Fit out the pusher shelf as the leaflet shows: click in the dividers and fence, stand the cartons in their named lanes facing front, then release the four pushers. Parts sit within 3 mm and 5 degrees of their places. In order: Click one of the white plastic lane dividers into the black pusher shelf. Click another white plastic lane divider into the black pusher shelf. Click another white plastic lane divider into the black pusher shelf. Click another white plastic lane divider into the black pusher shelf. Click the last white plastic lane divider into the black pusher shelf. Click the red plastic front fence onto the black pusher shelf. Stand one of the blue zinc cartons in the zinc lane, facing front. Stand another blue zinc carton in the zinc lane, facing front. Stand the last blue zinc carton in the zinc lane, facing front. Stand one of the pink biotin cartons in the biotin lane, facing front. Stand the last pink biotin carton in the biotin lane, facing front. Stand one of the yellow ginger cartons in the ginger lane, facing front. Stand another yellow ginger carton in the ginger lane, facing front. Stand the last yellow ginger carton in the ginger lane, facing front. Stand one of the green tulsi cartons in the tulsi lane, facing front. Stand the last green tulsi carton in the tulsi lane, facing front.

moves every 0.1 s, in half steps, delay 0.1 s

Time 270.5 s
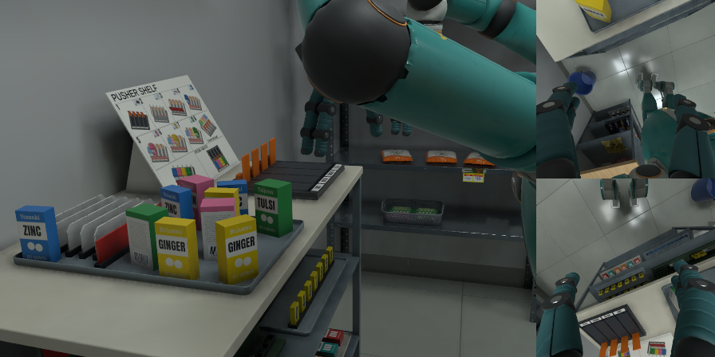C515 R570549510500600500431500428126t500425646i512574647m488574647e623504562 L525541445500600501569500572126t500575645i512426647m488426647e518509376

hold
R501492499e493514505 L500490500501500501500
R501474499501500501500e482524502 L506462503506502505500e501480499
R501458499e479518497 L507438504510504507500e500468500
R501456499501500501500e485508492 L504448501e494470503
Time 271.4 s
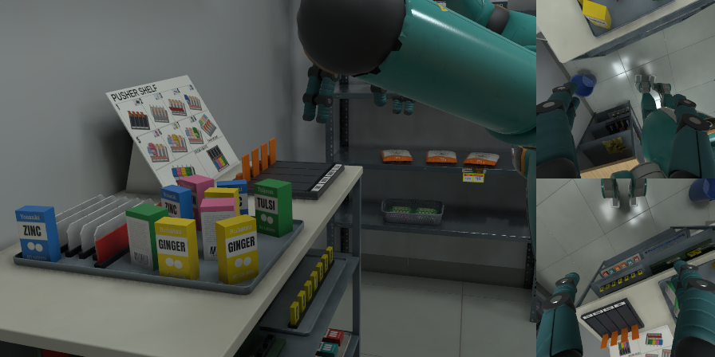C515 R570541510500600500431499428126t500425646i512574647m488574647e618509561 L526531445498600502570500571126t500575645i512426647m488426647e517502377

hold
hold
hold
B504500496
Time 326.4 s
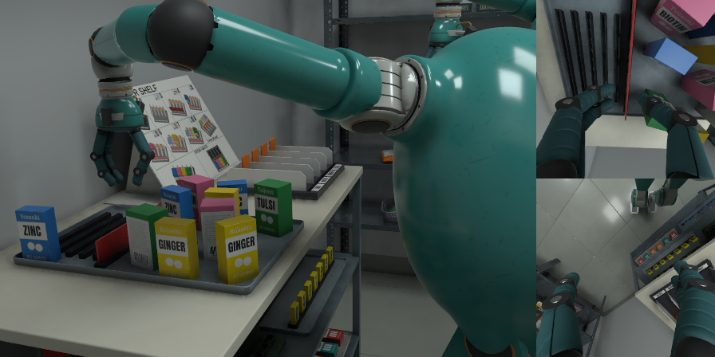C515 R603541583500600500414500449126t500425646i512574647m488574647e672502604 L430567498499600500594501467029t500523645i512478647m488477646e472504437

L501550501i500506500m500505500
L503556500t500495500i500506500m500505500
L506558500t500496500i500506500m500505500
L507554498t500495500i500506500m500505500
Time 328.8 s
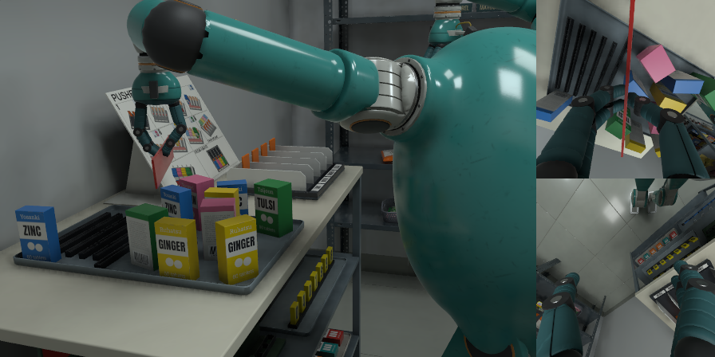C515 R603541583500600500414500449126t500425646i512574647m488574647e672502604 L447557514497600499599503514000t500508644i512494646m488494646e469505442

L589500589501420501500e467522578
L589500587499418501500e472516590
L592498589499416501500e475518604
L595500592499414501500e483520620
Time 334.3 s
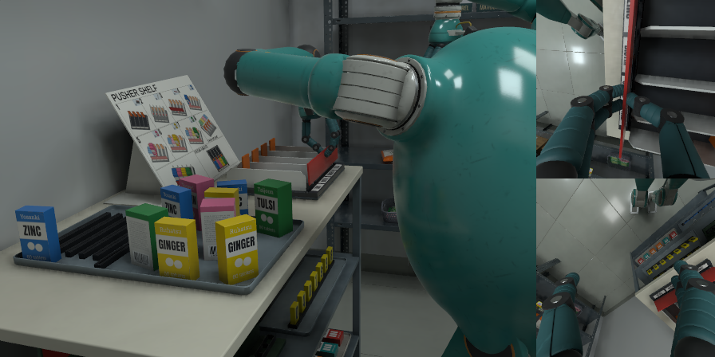C515 R603541583500600500414500449126t500425646i512574647m488574647e672502604 L530580598517598491407519533000t500507644i512493646m488493646e488525537

L499512499502498510500
L499514499
L500516500500500503500
L500520500
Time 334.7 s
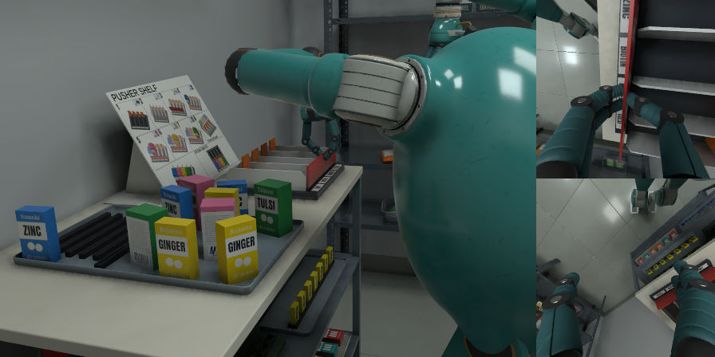C515 R603541583500600500414500449126t500425646i512574647m488574647e672502604 L530583598511599492406513532000t500507644i512493646m488493646e488525538

L500522500
L500524500
L500528500
L500530500
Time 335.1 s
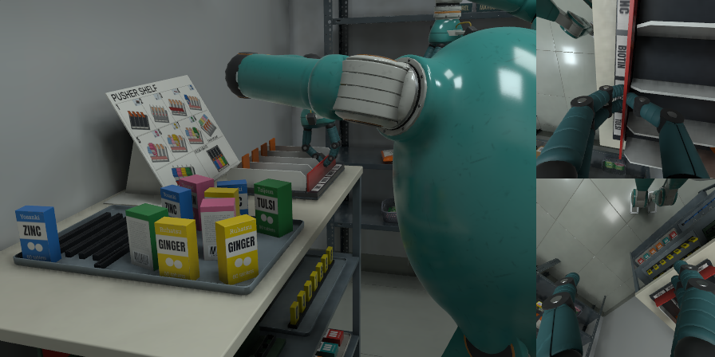C515 R603541583500600500414500449126t500425646i512574647m488574647e672502604 L530587598510599492406512532000t500507644i512493646m488493646e489527538

L500514500
L500494500
L500490500
hold
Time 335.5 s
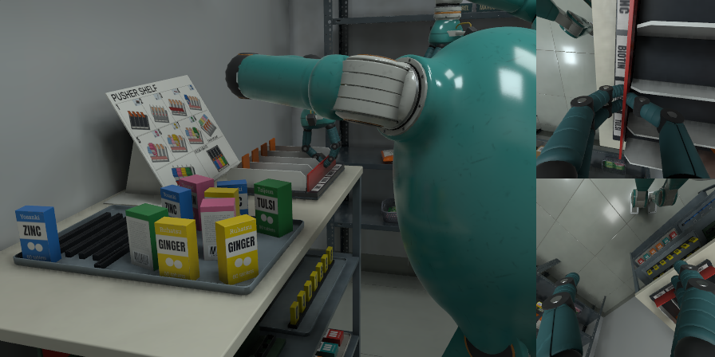C515 R603541583500600500414500449126t500425646i512574647m488574647e672503604 L530587598510599492406512532000t500507644i512493646m488493646e489527538

hold
hold
L500496500t500479488i500519490m500517491
L500498500t500493497i500507498m500506498
Lt500501500i500499500m500499500
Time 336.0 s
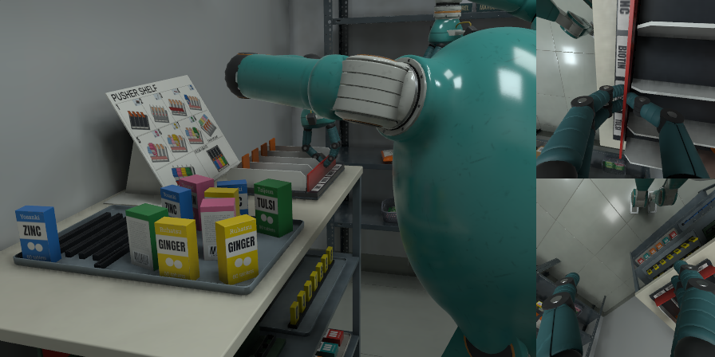C515 R602540583500600500414500449126t500425646i512574647m488574647e672502604 L530587598510599492406512532000t500508644i512493647m488493646e488527538

L500496500t500502500i500498500m500498500
L500494500t500503499i500497499m500497499
L500490500t500503499i500496499m500496499
L500482500t500513500i500486499m500488500
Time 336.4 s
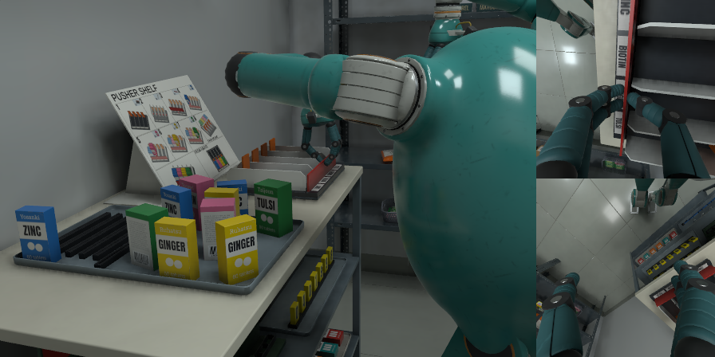C515 R602541583500600500414500449126t500425646i512574647m488574647e672502604 L530585598510599492406512532004t500511644i512490647m488490646e489527538

L499470499t500521502i500479500m500480501
L497446497499504501500t500527502i500473500m500474501
L494422492499508501500t500528501i500473500m500472500
L488418481500518500500t500519500m500480500
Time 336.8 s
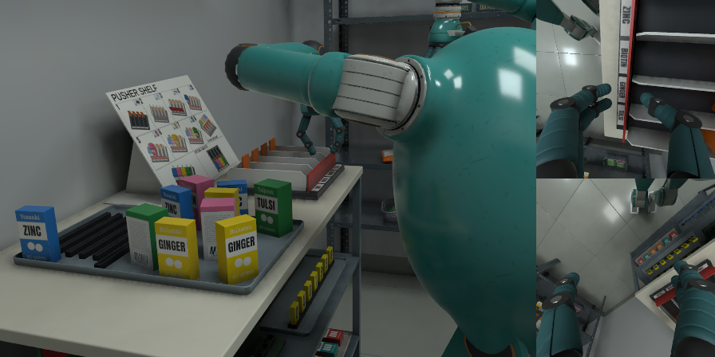C515 R602541583500600500414500449126t500425646i512574647m488574647e672502604 L529576598510599491407512534048t500534646i512468647m488469647e489523538

L479432467501530501500i500489500
L469460450501546501500
L462482438501556501500
L456496430501564501500
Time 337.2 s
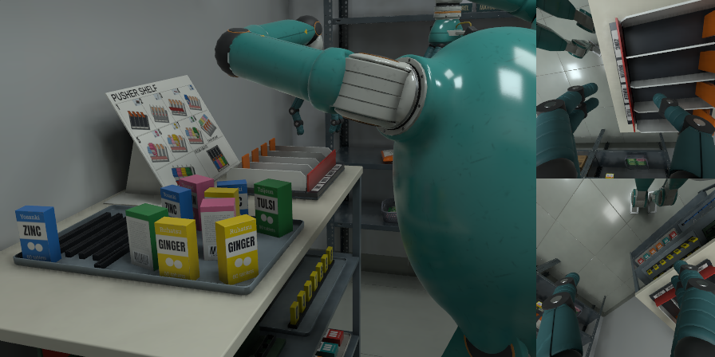C515 R603541583500600500414500449126t500425646i512574647m488574647e672502604 L524564589506599491419511557077t500548646i512454647m488454647e484516533

L453498427503570500500
L453498424503570500500
L453500424503570503500
L454500426503570503500e457494426
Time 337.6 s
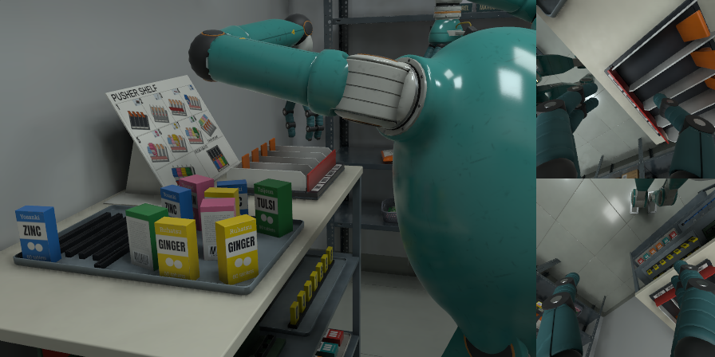C515 R602541583500600500414500449126t500425646i512574647m488574647e672502604 L514563573500600491458508590078t500548646i512454647m488453647e473516520

L454500426503570500500
L453500424501570499500
L453500424501570499500
L453500424501570499500
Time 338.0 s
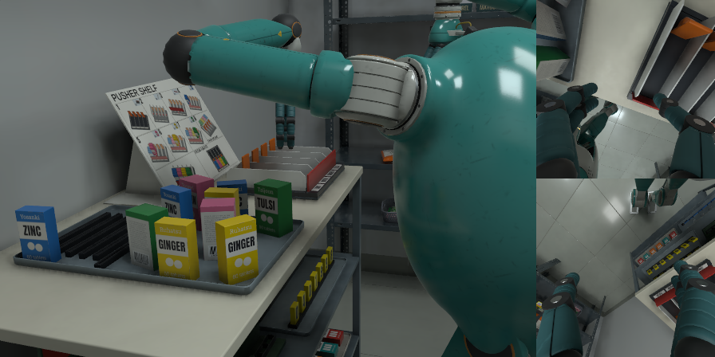C515 R602541583500600500414500449126t500425646i512574647m488574647e672502604 L504563556495600495509506599078t500548646i512454647m488453647e464515502

L451500423503572497500
L453500424501570496500
L453500424500570497500
L453500424501570499500
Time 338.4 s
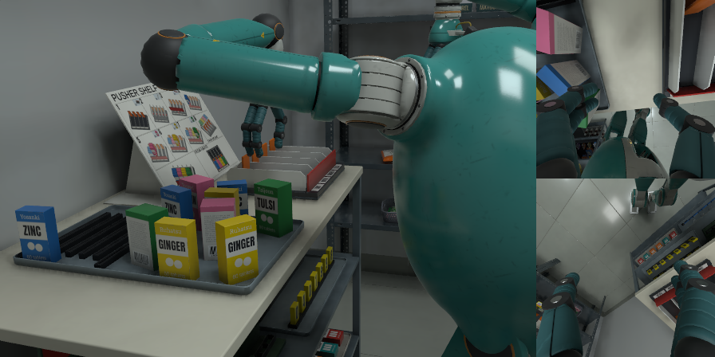C515 R602541583500600500414500449126t500425646i512574647m488574647e672502604 L495564542495600498553504585078t500548646i512454647m488453647e460515480

L453500424501570496500
L453500424500570497500
L454500428500566497500
L462502441500556497500
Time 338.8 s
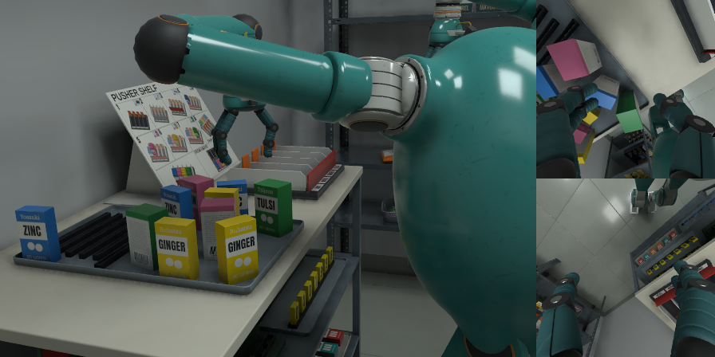C515 R602541583500600500414500449126t500425646i512574647m488574647e672502604 L483564523497600501591503542078t500548646i512454647m488453647e463510455

L471506455499546499500
L480512468499532499500
L488516481499518499500
L492512490500508500500
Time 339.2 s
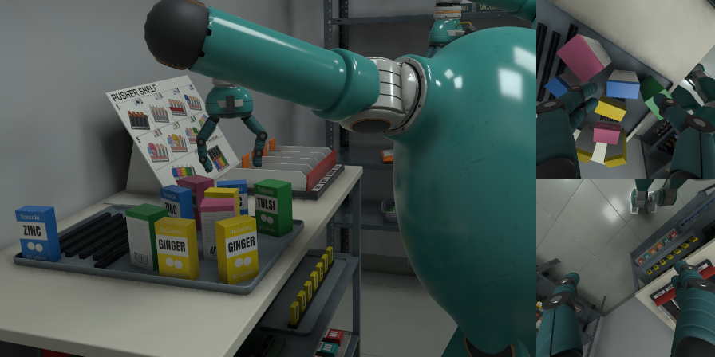C515 R603541583500600500414500449126t500425646i512574647m488574647e672502604 L478565514498600500599501513078t500548646i512454647m488453647e470504441

L497504497
L500500500500500500500
hold
L500502500t500495500i500504500m500504500
L500510500i500505500m500505500
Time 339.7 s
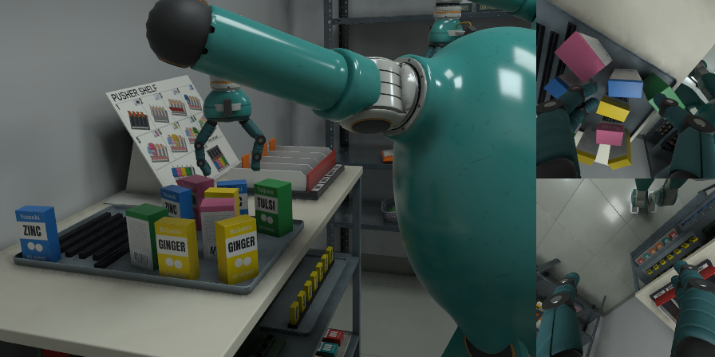C515 R603541583500600500414500449126t500425646i512574647m488574647e672502604 L477566513498600500599501511078t500548646i512454647m488453647e471503439

L500520500497500500500t500495500
L500532500t500496500i500505500m500505500
L501538499t500496500i500505500m500505500
L500532500t500496500i500505500m500505500
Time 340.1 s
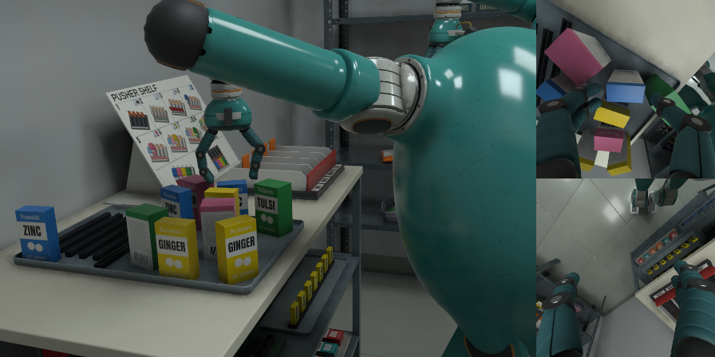C515 R602541583500600500414500449126t500425646i512574647m488574647e672502604 L477572513498600499599502511066t500542646i512459647m488459647e470504440

L500522500t500495500i500505500m500505500
L500512500t500495500i500505500m500505500
Lt500495500i500505500m500505500
Lt500495500i500505500m500505500
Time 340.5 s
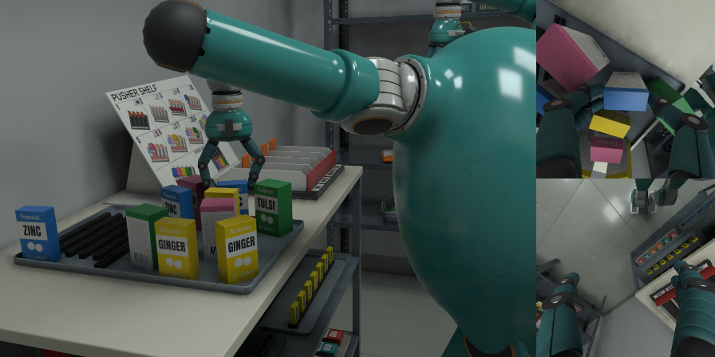C515 R602541583500600500414500449126t500425646i512574647m488574647e672502604 L477576513498600499599502511057t500538646i512464647m488464647e470505441

L500496500t500497499i500502499m500502499
L500486500t500493499i500505499m500505499
L501470501t500488497i500508498m500508498
L503444506500498500500m500508499
L508422515501492499500t500488498i500510499m500509499
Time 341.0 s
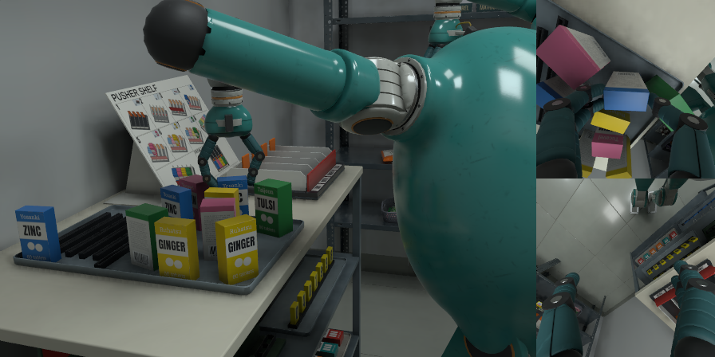C515 R602541583500600500414500449126t500425646i512574647m488574647e672502604 L477573513498600499599502511054t500536645i512465646m488465646e470504441

L521420536500480497500
L538430559501466496500
L553456584503452494500e457528604
L564480599501442493500e462524622
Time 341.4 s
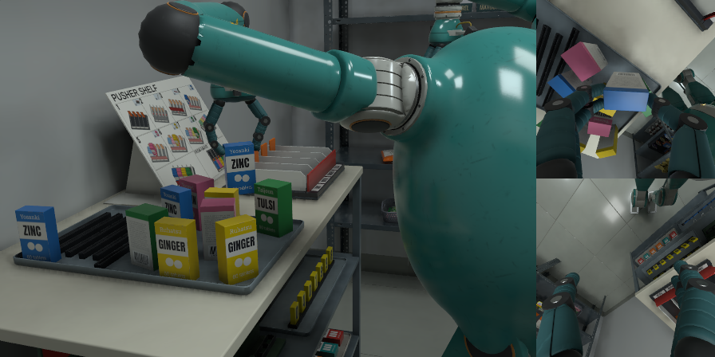C515 R603541583500600500414500449126t500425646i512574647m488574647e672502604 L481558518500600500598500522053t500535645i512466647m488465646e466507449

L573492607504438493500
L574498608505436494500
L573500610505434494500
L571500606507436493500
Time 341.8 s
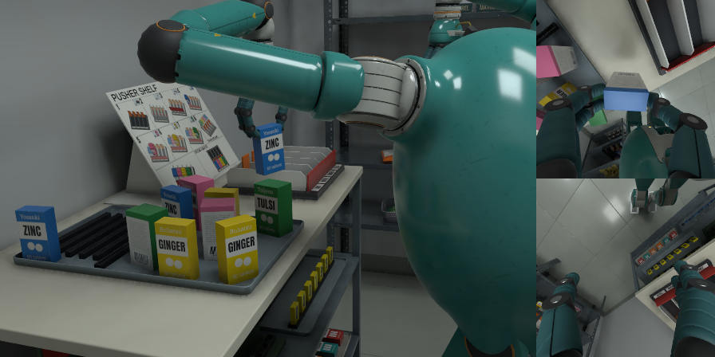C515 R602541583500600500414500449126t500425646i512574647m488574647e671503604 L495554540504600504580494560053t500535645i512466647m488466647e460512477

L565504595507442495500
L555508580507452498500e522496580
L538512556506466497500
L521514533504478498500
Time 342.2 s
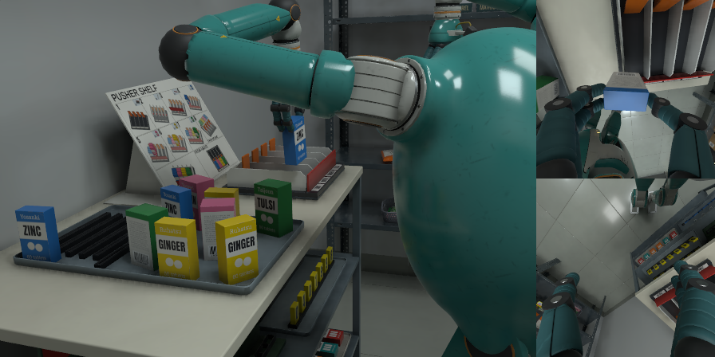C515 R603541583500600500414500449126t500425646i512574647m488574647e671502604 L511554564504599511542488590053t500535645i512466647m488466647e464513500

L509514514
hold
hold
hold
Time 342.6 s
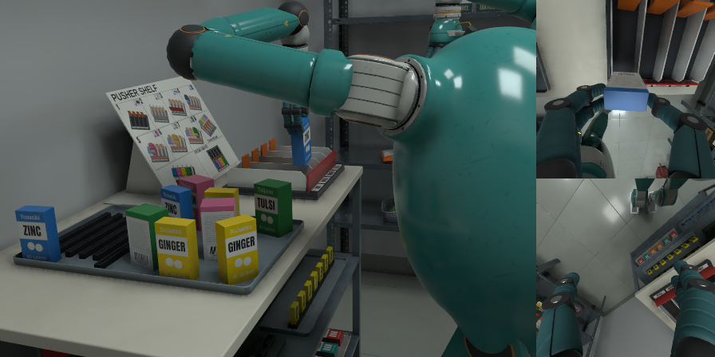C515 R602541583500600500414500449126t500425646i512574647m488574647e672502604 L514557569503599514533486593053t500535645i512466647m488466647e466513505

L500504503
L502510507500500497500
L503514506
L501514501499502499500
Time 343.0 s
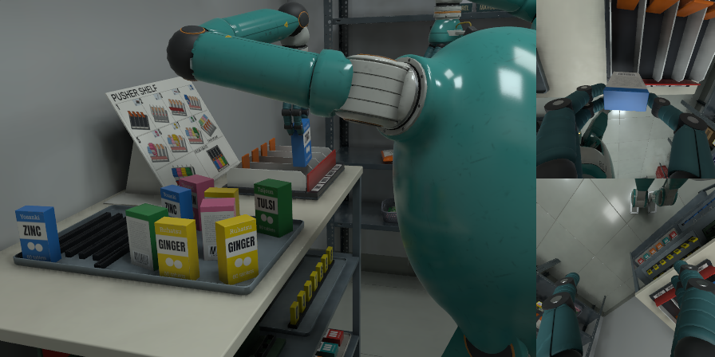C515 R603541583500600500414500449126t500425646i512574647m488574647e672502604 L514558570504599514533486593053t500535645i512466647m488466647e466514505

L497510494
L495510490
L501524501492500503500
L506540517483500506500
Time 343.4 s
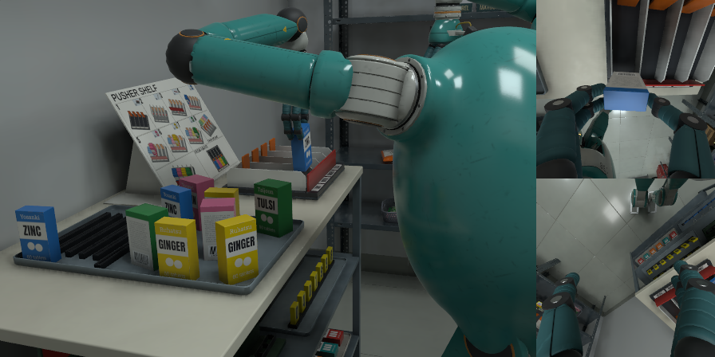C515 R603541583500600500414500449126t500425646i512574647m488574647e672502604 L514560569505599513534486593053t500535645i512466647m488466647e465515504

L508548521482500508500
L505544515486500506500
L505530507492500503500
L501516501
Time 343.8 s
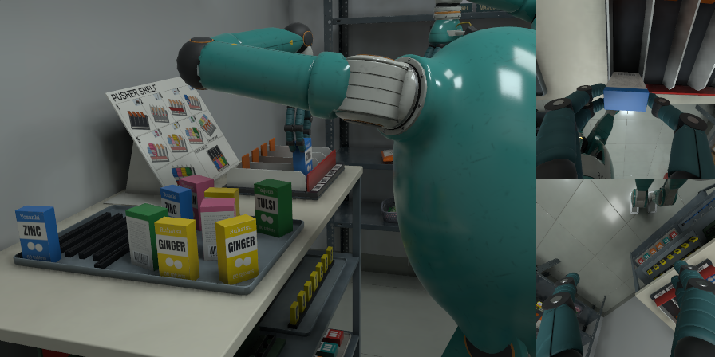C515 R603541584500600500414500449126t500425646i512574647m488574647e672502604 L515570572500600501534499594053t500535645i512466647m488466647e469519514

L500506500
hold
L500500500
hold
Lt500491499i500507499m500507499
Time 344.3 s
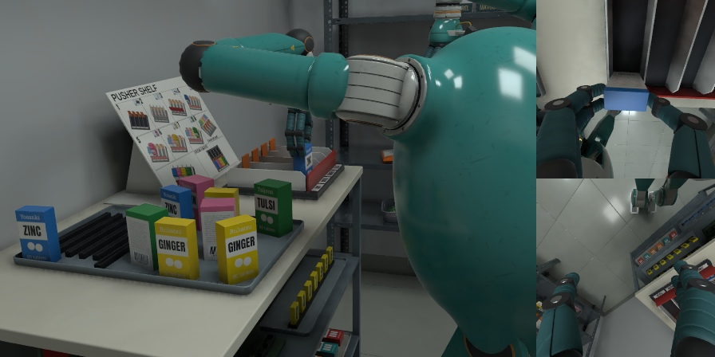C515 R603541583500600500414500449126t500425646i512574647m488574647e672502604 L515572572500600500534500594053t500536646i512466647m488465647e469520515

L500502500t500497500i500502500m500502500
Lt500501500i500499500m500499500
Lt500502500i500498500m500498500
L500500500t500503500i500497500m500497500
L500494500t500504500i500496500m500496500
L500488500t500505500i500495500m500495500
L500478500t500503500
L497466497m500498500
